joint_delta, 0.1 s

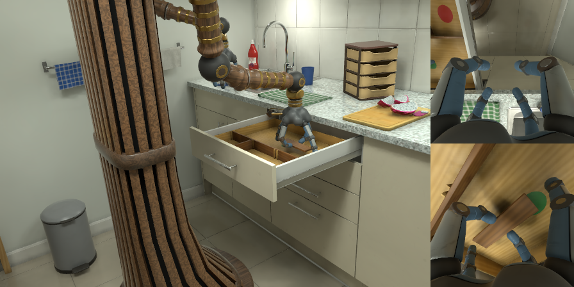R joints -69 18 72 71 -18 -78 3, 570 -82 802, 0 0 -100, 100 -2 0, 40, tips 0 -30 163, 119 0 175, 0 29 163, -120 0 175. L joints 74 69 -118 106 61 -72 -3, 538 399 1018, -1 0 -100, -71 70 1, 80, tips 0 50 179, 50 0 179, 0 -50 179, -50 0 178. Torso joints 654. Base. Camera -485 -1205 1413, 47 81 -35, 85 -53 -8

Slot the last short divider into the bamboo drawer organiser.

R493497500517504485501485t500504497i498500501m500493496r504500501 L500500500500500500500501t500500500i500500500m500501500r500500500 B500500500
